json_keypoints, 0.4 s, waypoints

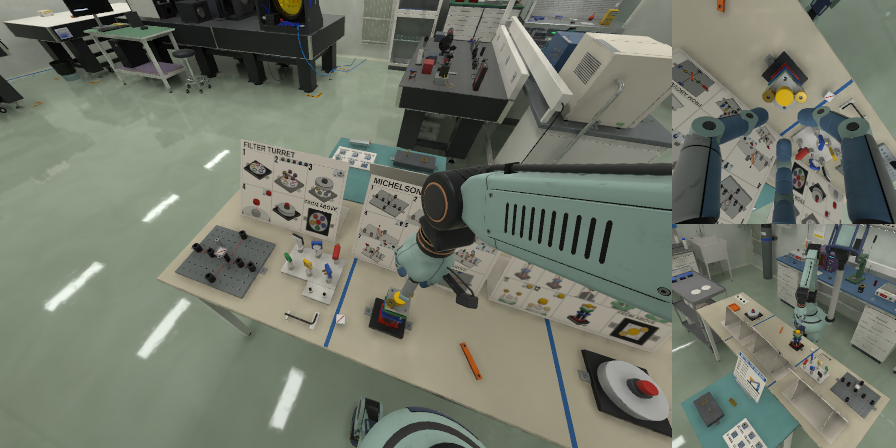R 283 151 252, 1 0 -100, -26 97 -1, 36, tips 0 -27 146, 22 13 146, -22 13 146. Base. Camera 41 235 699, 59 20 -78, 33 -95 0
{"arm": {"points": [281.9, 151.3, 372.0, 290.5, 124.0, 252.2, 276.0, 177.8, 251.9], "thumb": [0.0, -27.4, 146.1], "index": [21.8, 12.5, 146.0], "middle": [-21.7, 12.6, 146.0]}, "base": [0.0, 0.0, 0.000]}

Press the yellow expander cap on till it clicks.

{"arm": {"points": [281.9, 151.8, 396.5, 291.3, 119.9, 276.7, 274.5, 182.6, 276.3], "thumb": [0.0, -29.9, 146.0], "index": [25.6, 15.0, 146.3], "middle": [-26.8, 15.7, 146.4]}, "base": [0.0, 0.1, 0.000]}
